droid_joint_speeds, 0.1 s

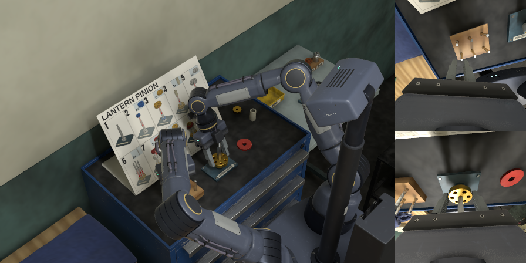R joints -15 49 20 76 -19 88 41, 436 -10 51, -37 -1 -93, 2 -100 0, 57. L joints 40 24 65 105 -41 78 16, 407 201 96, 0 -1 -100, -38 -93 1, 16. Torso joints 535. Base. Camera -466 896 1504, 52 -47 -72, -69 -72 -3

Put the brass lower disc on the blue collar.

[0.00, 0.00, 0.00, 0.00, 0.00, 0.00, 0.00, 0.38, 0.00, 0.00, 0.00, 0.00, 0.00, 0.00, 0.00, 0.85, 0.000, 0.000, 0.000, 0.00]
